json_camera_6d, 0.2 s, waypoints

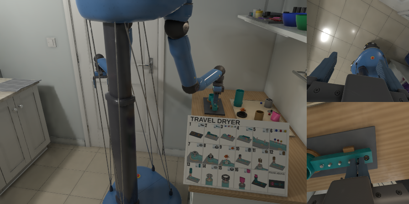R 439 -4 1546, 1 91 42, -16 41 -90, 8. L -414 -128 1759, 0 91 42, 100 -4 8, 94. Base. Camera 1547, 0 -91 -42
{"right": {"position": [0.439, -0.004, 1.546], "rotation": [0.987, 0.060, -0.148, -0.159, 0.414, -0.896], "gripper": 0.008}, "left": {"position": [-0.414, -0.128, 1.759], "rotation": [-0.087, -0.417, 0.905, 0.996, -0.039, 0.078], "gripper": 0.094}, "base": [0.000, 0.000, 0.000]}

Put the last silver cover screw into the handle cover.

{"right": {"position": [0.439, 0.003, 1.549], "rotation": [0.987, 0.059, -0.147, -0.159, 0.414, -0.896], "gripper": 0.000}, "left": {"position": [-0.414, -0.129, 1.759], "rotation": [-0.082, -0.413, 0.907, 0.997, -0.039, 0.072], "gripper": 0.094}, "base": [0.001, 0.000, 0.000]}
